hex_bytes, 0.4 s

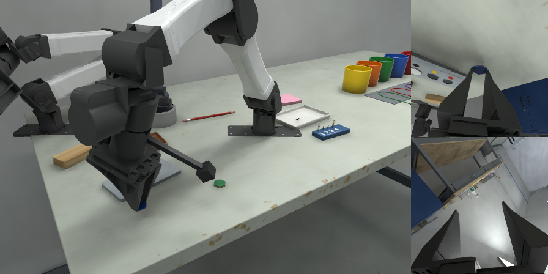R -469 251 629, 6 24 -97, 91 -42 -5, 75. L -119 340 448, -31 94 14, -39 1 -92, 22. Camera 374, -1 44 90, 100 1 0

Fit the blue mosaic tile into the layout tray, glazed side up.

8008008008008008000004B85CF844942807AF1B8C
